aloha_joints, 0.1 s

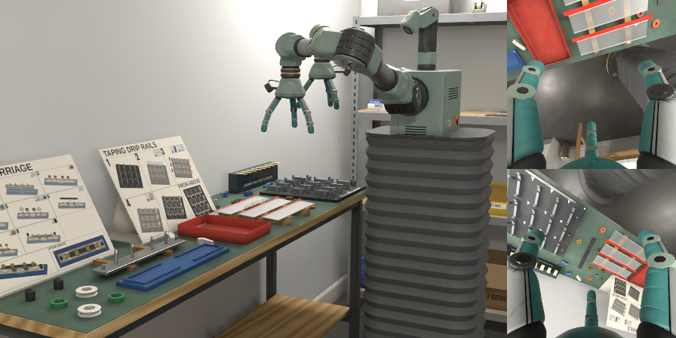R joints 110 6 -76 98 -113 127 142, 380 50 353, 0 0 -100, 0 100 0, 142, tips 0 -82 147, 71 41 147, -71 41 147. L joints -3 113 16 120 -97 105 -75, 334 418 307, 2 -2 -100, 25 -97 3, 142, tips 0 82 147, 71 -41 147, -71 -41 147. Torso joints 431. Base. Camera -527 2274 505, 46 -87 -16, -88 -47 0
[-0.059, 1.964, 0.272, 2.091, -1.701, 1.833, -1.316, 1.00, 0.000, 0.082, 0.147, 0.071, -0.041, 0.147, -0.071, -0.041, 0.147, 1.912, 0.098, -1.332, 1.718, -1.977, 2.219, 2.483, 1.00, 0.000, -0.082, 0.147, 0.071, 0.041, 0.147, -0.071, 0.041, 0.147, 0.431, 0.000, 0.000, 0.000]

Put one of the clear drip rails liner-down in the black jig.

[0.099, 1.906, 0.114, 2.101, -1.740, 1.855, -1.189, 1.00, 0.000, 0.082, 0.147, 0.071, -0.041, 0.147, -0.071, -0.041, 0.147, 1.914, 0.098, -1.332, 1.717, -1.976, 2.220, 2.481, 1.00, 0.000, -0.082, 0.147, 0.071, 0.041, 0.147, -0.071, 0.041, 0.147, 0.430, 0.000, 0.000, 0.000]
